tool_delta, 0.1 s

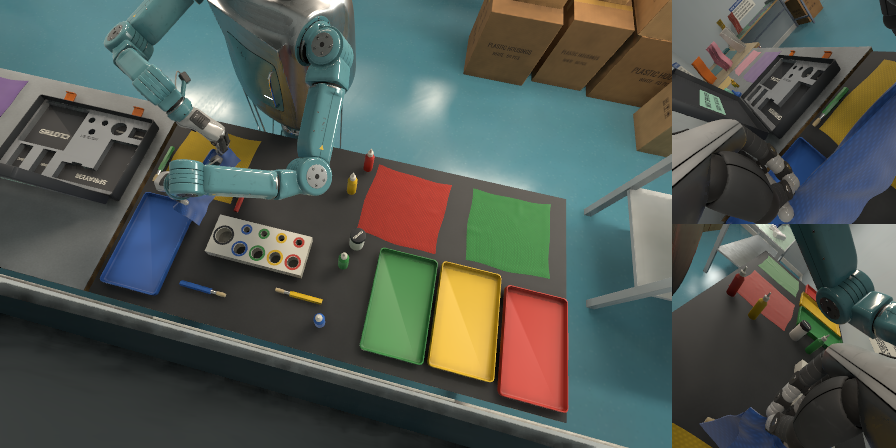R -309 817 569, 0 100 0, 89 0 -46, 0, tips 16 42 122, 21 53 125, 4 45 125. L -384 818 412, 0 100 0, 92 0 -40, 0, tips 16 -54 118, 21 -58 125, 5 -36 119. Base. Camera 1003, 1 92 38, 100 -2 0

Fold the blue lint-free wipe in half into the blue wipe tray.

R501501500500500500500t504532481i498475486m502488492 L500501500500500500501t504479486i499524489m500502498 B542480474
